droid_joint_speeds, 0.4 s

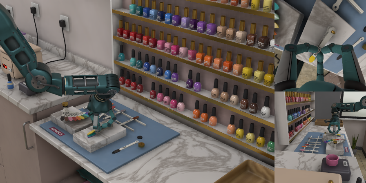R joints 40 18 67 38 -106 62, 403 -175 864, 3 4 -100, -15 -99 -4, 10, tips 0 -16 136, 10 6 135, -11 6 135. Torso joints 825. Base. Camera -672 -1148 1709, 73 53 -43, 59 -81 -1

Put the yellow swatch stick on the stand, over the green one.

[0.00, -0.02, 0.05, 0.00, -0.02, 0.01, 0.85, 0.000, -0.008, 0.002, 0.010, 0.004, 0.000, -0.009, 0.005, 0.002, 0.000, 0.000, 0.000, 0.000]
